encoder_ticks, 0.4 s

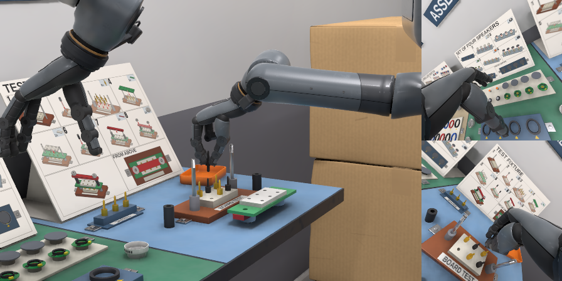R joints -15 23 8 108 13 -52 13, 479 -465 100, 12 -9 -99, 96 -24 14, 3, tips 17 38 124, 24 56 125, 6 57 125, -13 41 58. L joints 83 35 -85 82 -126 63 -104, 605 -30 217, 0 0 -100, -100 1 0, 96, tips 17 13 122, 29 -106 123, 6 -107 125, -18 -107 121. Torso joints 776. Camera 181 862 419, 21 -96 -20, -98 -21 -3
1873,2315,2141,3282,2199,1460,2195,3,17,38,124,24,56,125,6,57,125,-13,41,58,2991,2448,1086,2984,613,2768,860,96,17,13,122,29,-106,123,6,-107,125,-18,-107,121,776

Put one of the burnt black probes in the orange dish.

1902,2484,2164,3138,2436,1624,1995,0,18,50,120,24,51,123,6,50,122,-13,42,57,2991,2447,1086,2984,614,2768,860,96,17,13,122,29,-106,123,6,-107,125,-18,-107,121,776
